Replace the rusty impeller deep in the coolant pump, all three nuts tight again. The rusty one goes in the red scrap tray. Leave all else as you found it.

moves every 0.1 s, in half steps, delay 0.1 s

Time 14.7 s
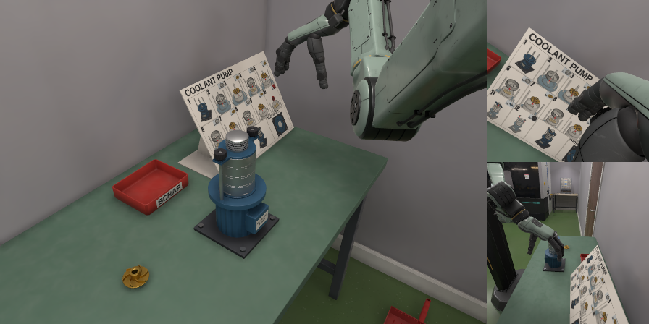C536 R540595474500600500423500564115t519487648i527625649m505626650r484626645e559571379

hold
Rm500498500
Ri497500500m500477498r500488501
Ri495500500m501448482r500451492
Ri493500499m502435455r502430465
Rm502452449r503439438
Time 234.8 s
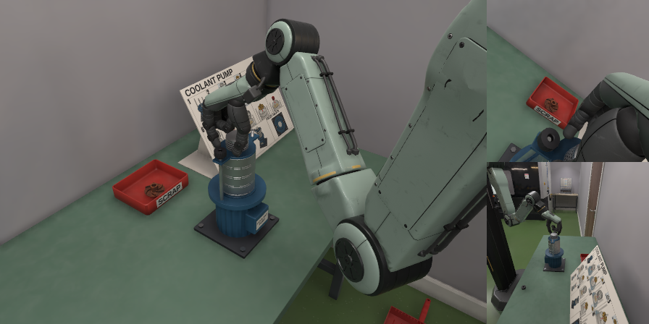C536 R491607410500600500419500558018t520530649i520581650m508552589r486549579e545596330

R472500461
R466500466t507503500
R504502456t509509500
R547502453t507511499
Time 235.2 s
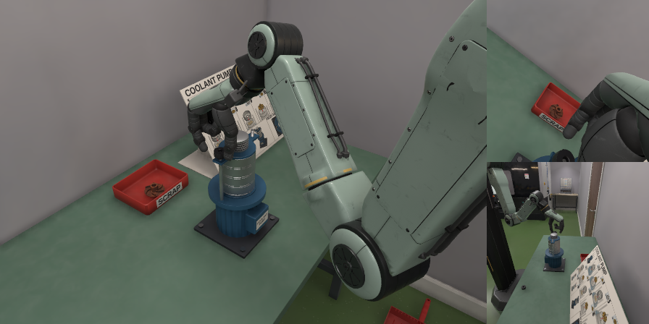C536 R485607402500600500419500558023t518525649i520582650m508553589r486549580e546597324

R545502490t501503500
R526500530t499500500
R531500542t498498500
R538502539t498499500i498493499
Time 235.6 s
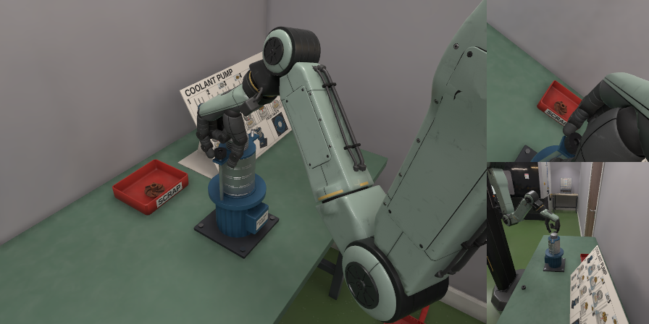C536 R492607401500600500418499557021t521531649i521589651m508553589r486549580e547598323

R498500542i500489499
R449498545i500492499
R449498510i500499500
R474500470i500502500
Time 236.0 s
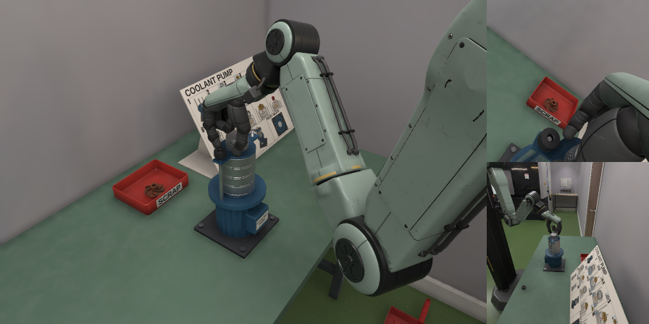C536 R491607410500600500419500558017t519530649i520580650m508552589r486549580e545596329

R473500460
R467500465t508503500
R502502458t510508500
R545502454t508510499
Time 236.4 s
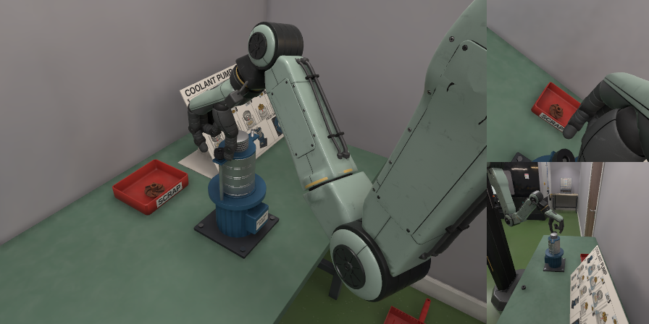C536 R485607403500600500419500558025t516523649i520582650m508553589r486549580e544597326

R545500490t501503500
R525500529t498500500
R529500540
R538502539t498499500i498493499
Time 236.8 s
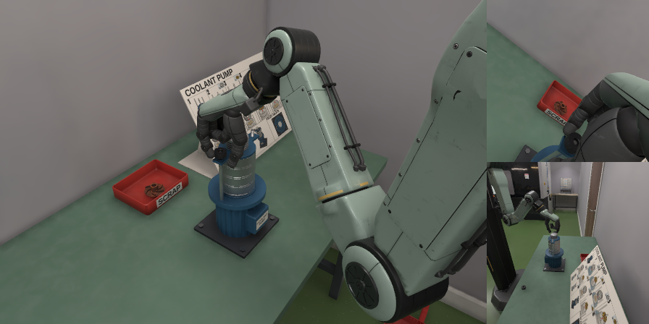C536 R492607401500600500418500558020t521531649i521589651m508553589r486549580e547598323

R499502544i499489499
R449498545i500491499
R449498510i500499500
R474500470
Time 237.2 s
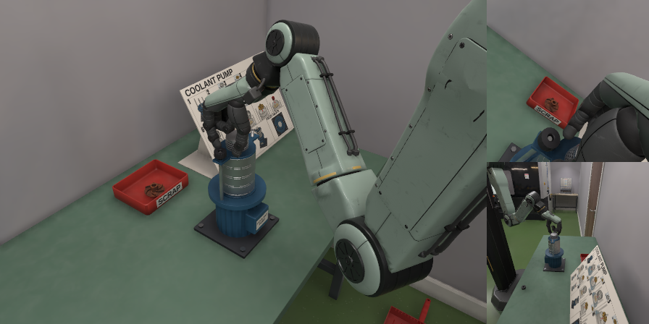C536 R489607410500600500419500558017t519530649i520580650m508552589r486549580e544596330

R472500461i500503500
R466500466t508502500
R504500456t510508500i500501500
R546502451t507511499
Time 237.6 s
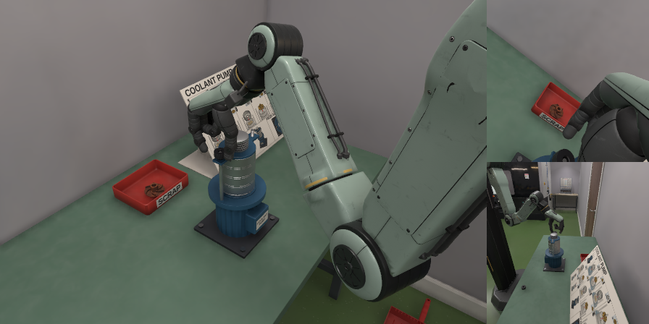C536 R485607403500600500419500558026t516522649i520582650m508553589r486549580e544597326

R545502490t501504499
R519500531t498500500
R499500541
R491502530i498495499
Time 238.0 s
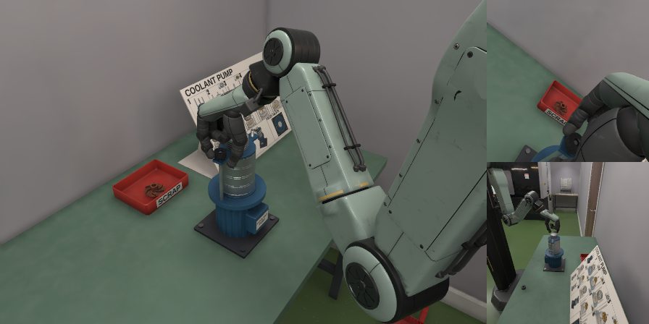C536 R491607401500600500418500558019t521531649i521586651m508553589r486549580e547597323

R493500513500502500500i499496499
R497498500i500499500
hold
hold
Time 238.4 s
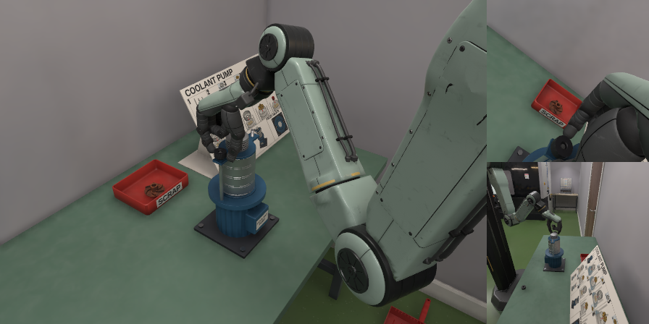C536 R490607404500600500419500559018t520530649i520582650m508552589r486549580e546597325

R506502495
R517502492
R530500496
R535500508
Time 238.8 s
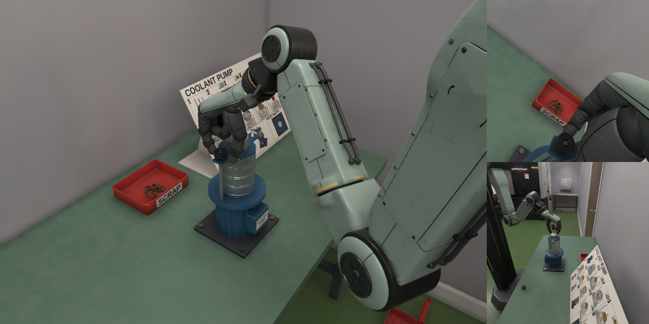C536 R491608403500600500419500559019t520530649i520585651m508553589r486549580e547597323

R495500532i501493499
R449500545i501490499
R454500516i500496499
R479500476i499500500
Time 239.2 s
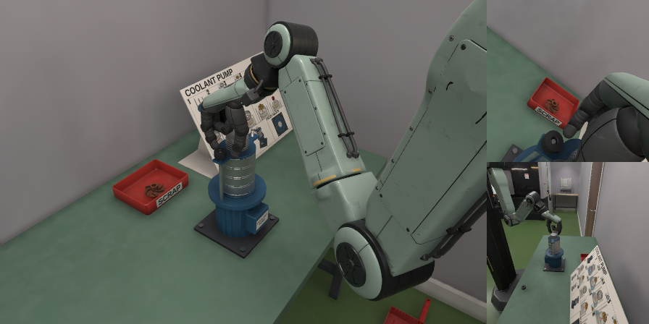C536 R489607409500600500419500559019t519528649i520581650m508552589r486549580e544596329

R476500466i500502500
R470500468t507504499
R505500461t509509499i500501500
R546502458t507511499
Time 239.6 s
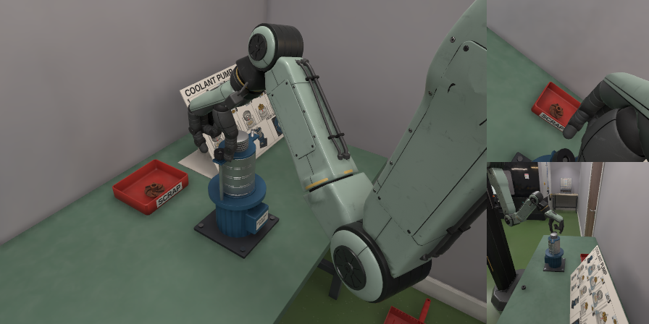C536 R485607402500600500419500558022t518526649i520582650m508553589r486549580e546597324

R544502488t501503500
R523500523t499499500
R526500533t497498500i499496499
R534502530t498498500i499492499
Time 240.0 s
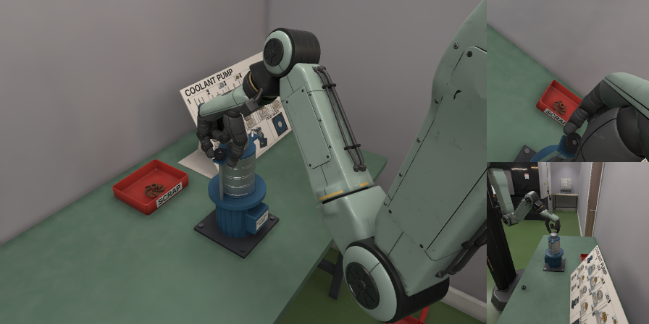C536 R492607401499600500419499558020t521531648i520589651m508553589r486549580e548598322

R497502538i500489498
R449498542i501490498
R453498512i500498499
R479500476i500502501
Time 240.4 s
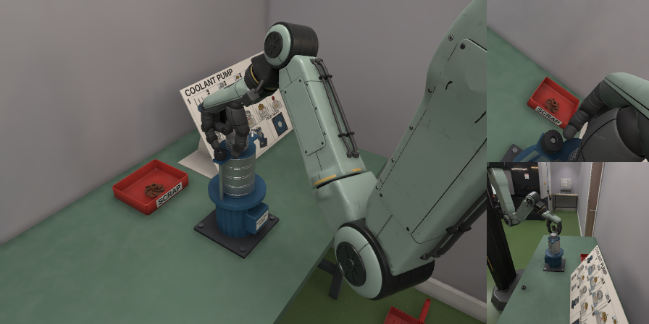C536 R490608409500600500419500558017t519530648i520580649m508552589r486549580e545597328

R477500467t503503500
R469502471t507505500
R506502462t509509500
R547502456t507511499
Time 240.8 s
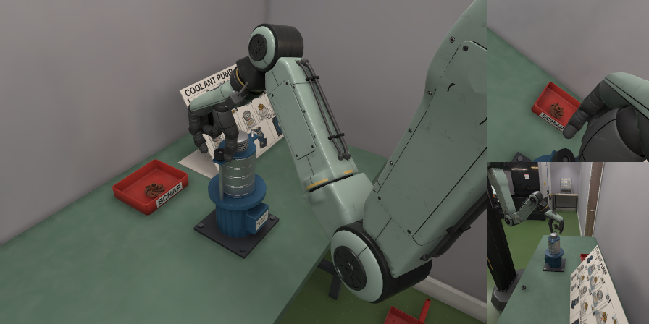C536 R485608403500600500419500558023t518526649i520582650m508552589r486549580e546597323

R543500487t502503500
R517498525t499499500
R497500535t498498500i499496499
R491502527t498498500
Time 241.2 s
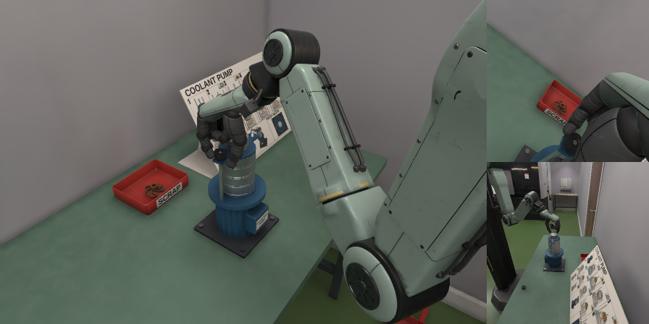C536 R491608401500600500419499558019t521531649i521586651m508552589r486549580e547597323

R493500511i499496499
R496498501i500499500
hold
Ri500501500
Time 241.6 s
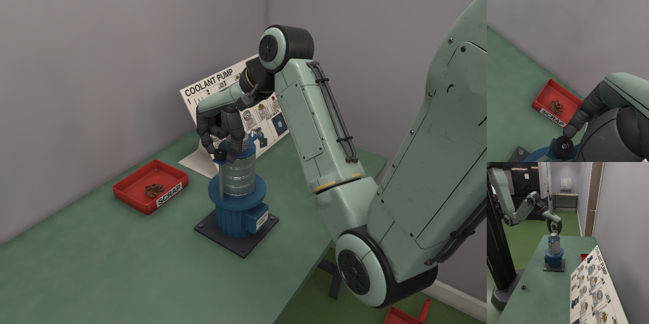C536 R490608404500600500419500559018t520530649i520582650m508552589r486549580e546597324

R501498502
R501484502
R503468500
R511456504
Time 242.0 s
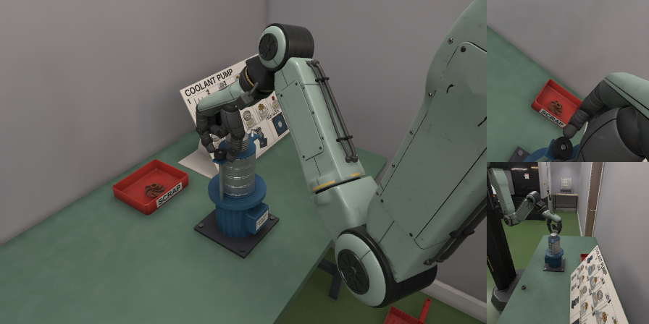C536 R490605404500600500419500559018t520530649i520582650m508553589r486549580e546597326

R527452512
R555470528
R581490541
R593502544
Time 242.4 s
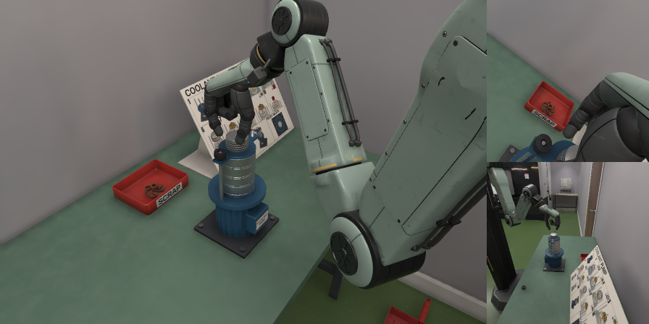C536 R496598407500600501419499559018t520530649i520582650m508553589r486549580e545596331

R595508542
R592514542
R590518543
R590522543
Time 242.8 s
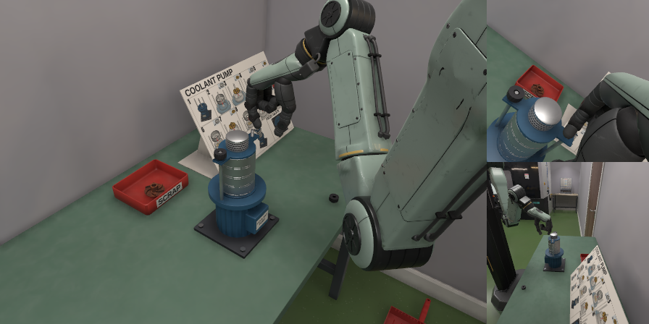C536 R517599416499600500419499559018t520530649i520582650m508553589r486549580e551595336

R590526543
R589536542
R585544540
R580550536
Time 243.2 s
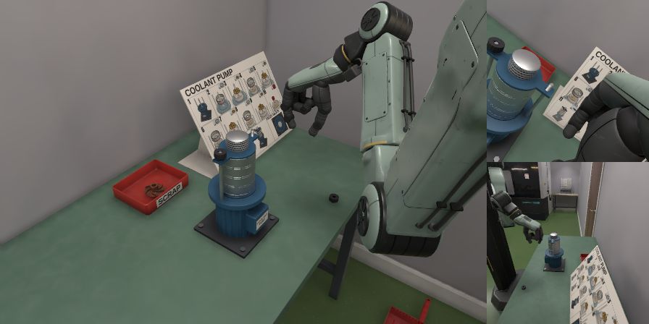C536 R538606426499600500419499558018t520530649i520582650m508553589r486549580e556594340

R573560534
R566570532
R561578528
R550586524
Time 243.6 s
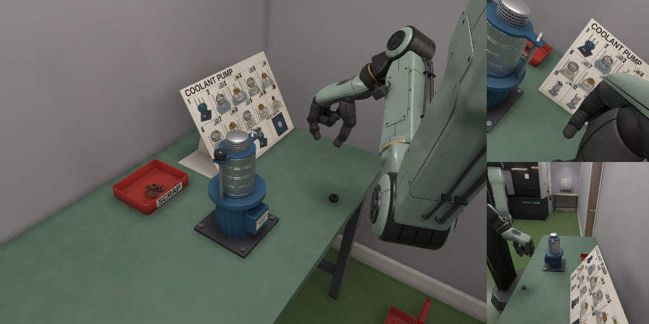C536 R554619434499600499419500558018t520530649i520582650m508553589r486549580e562593343

R540592519
R528594513
R517592509
R512582506
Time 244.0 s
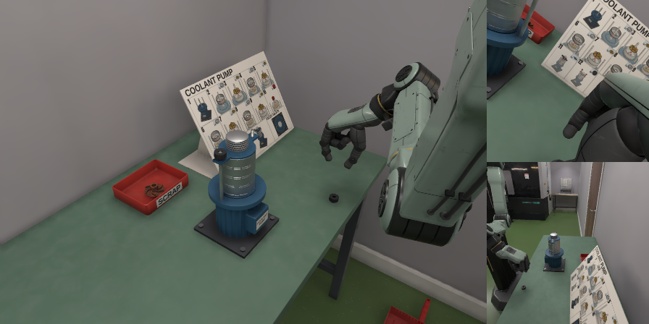C536 R564639438499600499419500558018t520530649i520582650m508553589r486549580e565592344

R507568502
R501550502
R498536501
R498518501
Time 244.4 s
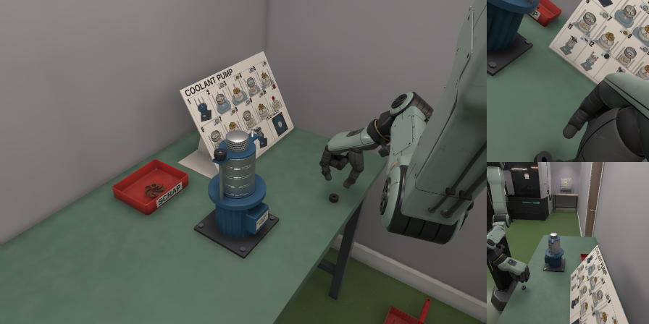C536 R566654439499600499419500559018t520530649i520582650m508553589r486549580e565591345

R499504498
hold
hold
R501514502
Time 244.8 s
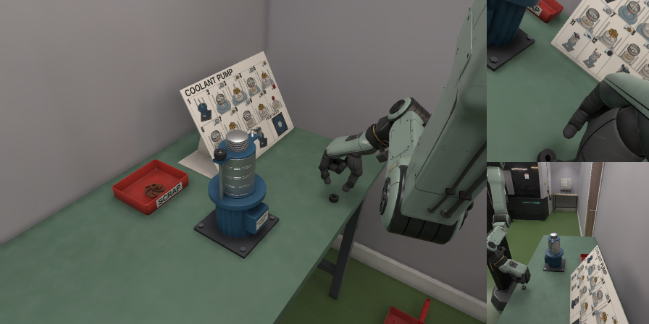C536 R566657439500600500419500559018t520530649i520582650m508553589r486549580e565592345

R501528502
R501538502
R500544500
R502538499
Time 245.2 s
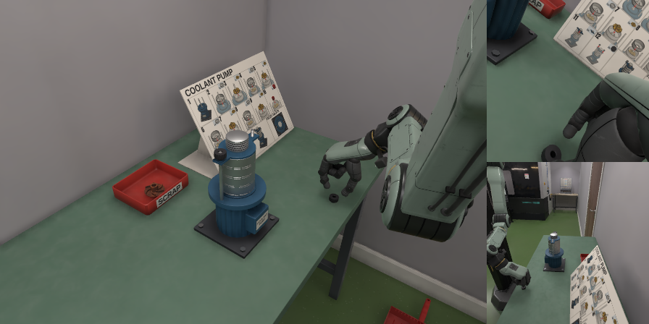C536 R566662440500600500419500559018t520530649i520582650m508553589r486549580e566591346

R502528499
R500514500
hold
hold
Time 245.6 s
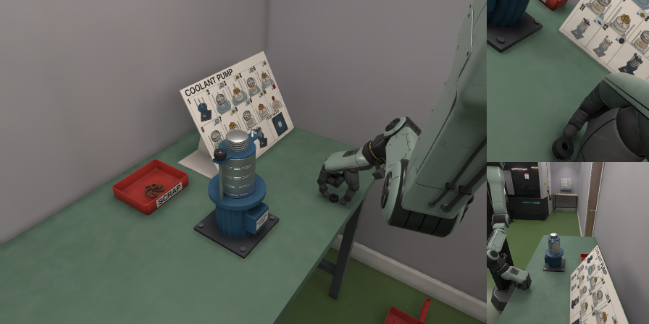C536 R566669439500600500419500559018t520530649i520582650m508553589r486549580e566590347

hold
R500500500t499503500i500497500
R500502500t499505500i500496500
Ri500496500
Rt500504500i500496500
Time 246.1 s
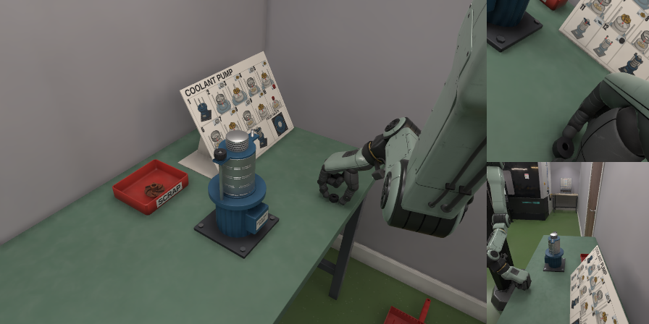C536 R566669439500600500419500559013t519534649i520579650m508553589r486549580e566591347

Rt500504500i500496500
Rt501500500i500499500
R500496500t501507498i501493498m500500499r500500498
R500490500t501514496i502486496m500499496r500500496
R500478500t502519494i503482494
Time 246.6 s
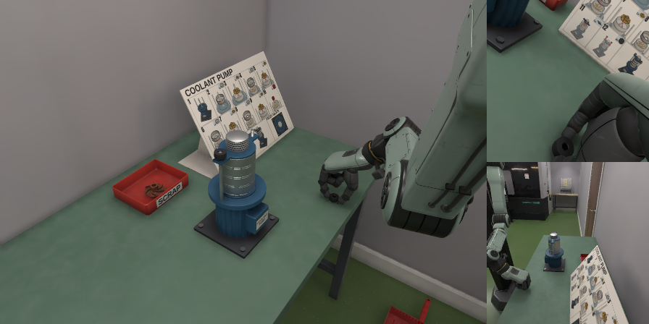C536 R566668440500600500419500559010t520536648i521577650m508552588r486549578e566591347

R500468500m500500496r500500496
R500454500500494500500t502518495i503482495m500500496r500500497
R497438500500490500500m500500496r500500497
R494420499500488500500m500500496r500501497
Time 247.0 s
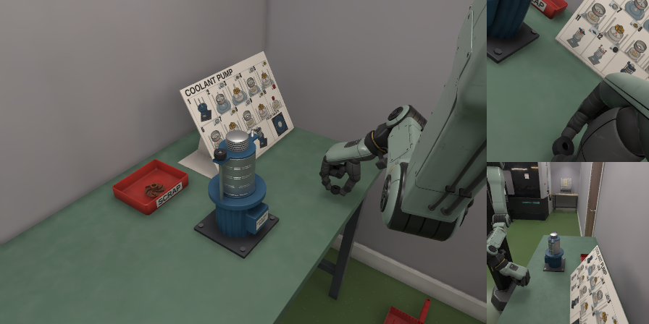C536 R566657440500600501417500556009t519536648i521576650m509552583r486549574e566591346

R488408497498488501500i503482494m500500496r500501497
R482402496498488501500
R476400496498486501500m500500497r500501497
R467402493498486501500
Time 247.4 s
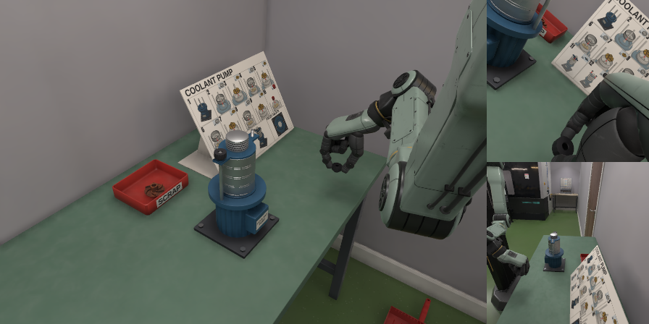C536 R563639439500600501413500549009t519536648i521576650m509552579r486550571e565591347

R455406492497488500500m500501498r500501497
R446412489497488500500
R437418488498488501500
R428428486498488501500m500501499r500501499
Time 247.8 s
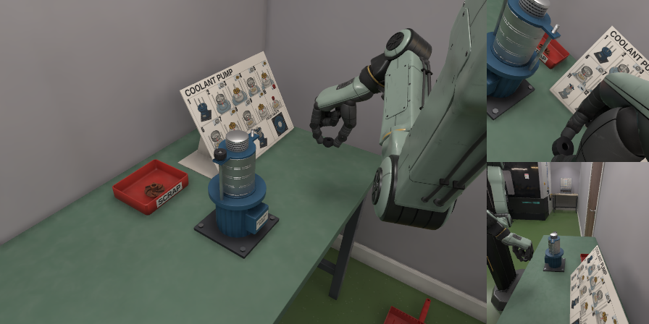C536 R553618437501600501408500540009t519536648i521576650m509553577r486551568e563590350

R418438483498486501500
R410448482498486501500
R405458480498488501500
R404470482498488501500
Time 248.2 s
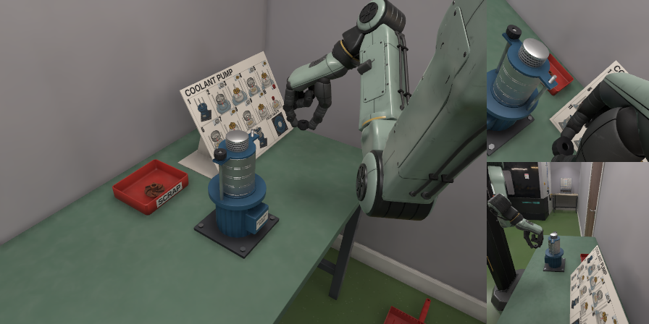C536 R532604432501600501405501530010t519536648i521576650m509554576r486552567e556589353

R405478480498488501500
R414486481500488503500
R426492484500488503500
R443496489500488503500
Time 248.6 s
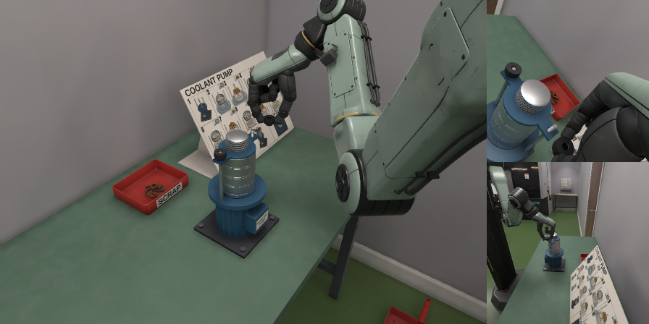C536 R515601429501600501402501522010t519536648i521576650m509554576r486552567e551589354

R460498491500488503500
R479500496498492501500
R494500499
hold
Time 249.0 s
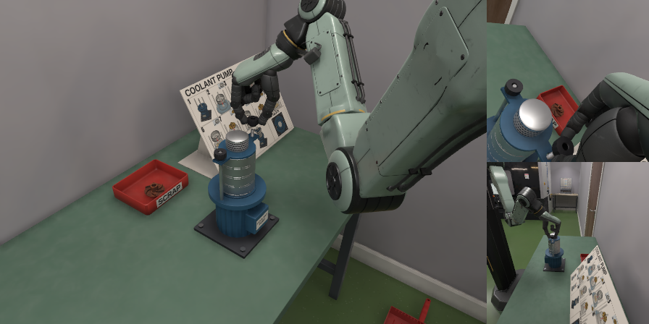C536 R507601427500600500401500515010t519536648i521576650m509554576r486552567e547588355

hold
R498506501
R497514502
R498518501
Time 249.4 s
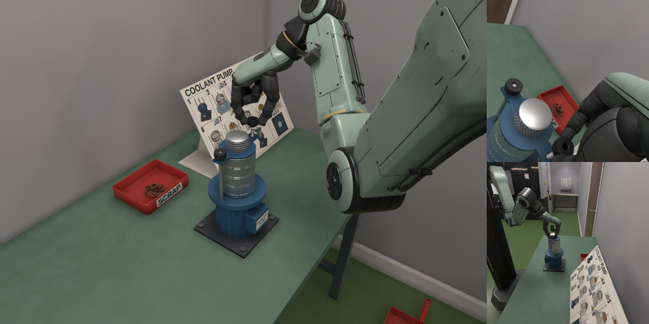C536 R507602428500600500401500515010t519536648i521576650m509554576r486552567e547588355

R500518500
R500520500
R500518500501504502500
R502512499501526502500
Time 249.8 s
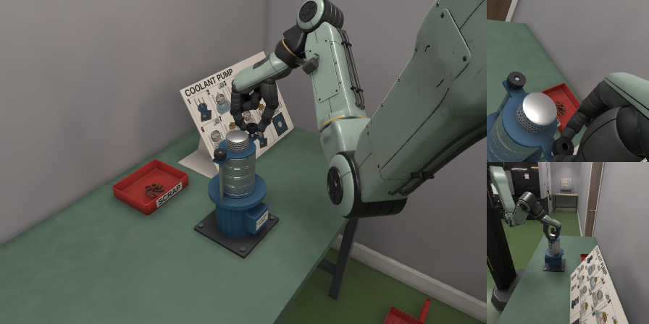C536 R507606428500600500401500516010t519536648i521576650m509554576r486552567e547589353

R500504500502550499500
R500502500502560499500t504519495i502483495
R500502500500558500500
R500502500500536500500
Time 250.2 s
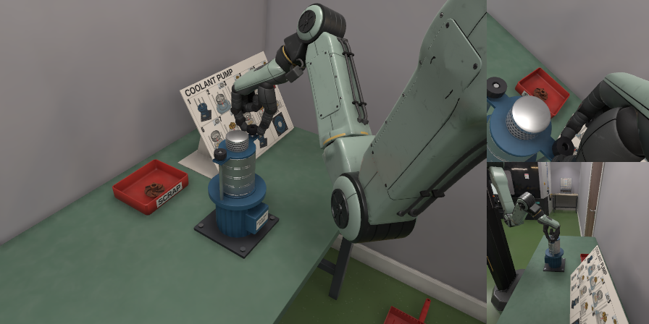C536 R507607428500600500413500550010t519536649i521576650m509554576r486552567e547592345

hold
hold
R500500500t502514496i502487496
R500498500t500505499i500496499
Rt500499500i500501500
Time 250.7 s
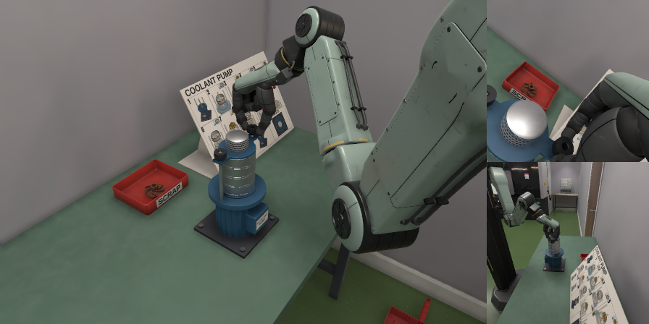C536 R507606428500600500419500558010t520536649i521576650m509554576r486552567e547593341

hold
Rt500499500i500501500
R502500499
R508500494t500497500i500503500
R518500491t500496500i499504500
R536500500
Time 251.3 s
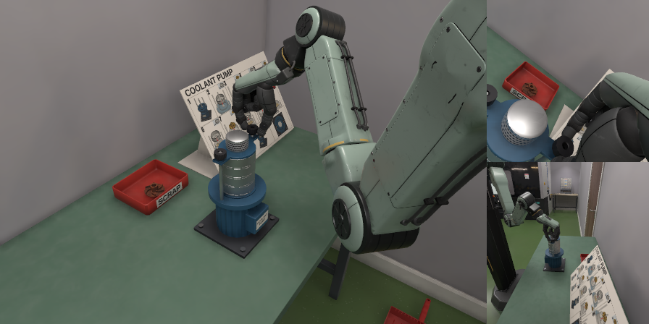C536 R508606427500600500419500558016t520533649i521582650m509554576r486552567e548594340

R540502515i500499499
R496502537i501493499
R446500548i501493499
R449498512i500497500m500499505r500498505
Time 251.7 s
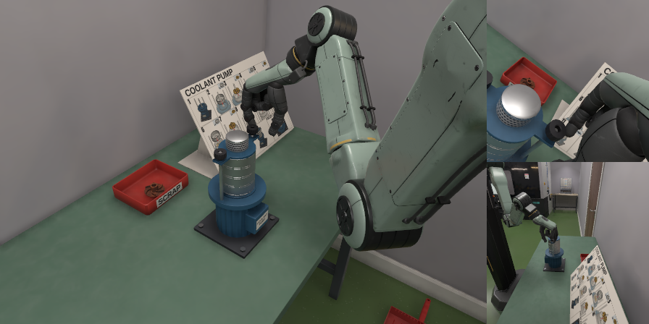C536 R510606432499600500419500558019t520530649i520583650m509554576r486552567e547592346

R474500470i499500500m500499507r500497507
R473500460i500501500m500500507r500497507
R466498463t508503500m499500506r500499505
R502500458t509508499m499500503
